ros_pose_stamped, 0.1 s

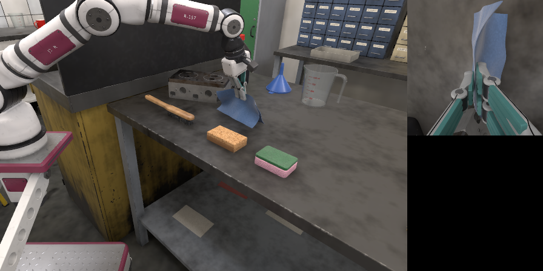R 451 -738 952, 19 -26 -95, -56 76 -32, 2. Camera -402 -585 1281, 86 -2 -50, -2 -100 1
pose: {position: {x: 0.4513, y: -0.7377, z: 0.9524}, orientation: {x: -0.308, y: 0.938, z: -0.154, w: 0.051}}
gripper: {position: 0.0022}

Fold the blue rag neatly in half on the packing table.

pose: {position: {x: 0.4599, y: -0.7507, z: 0.9634}, orientation: {x: -0.305, y: 0.929, z: -0.200, w: 0.066}}
gripper: {position: 0.0000}
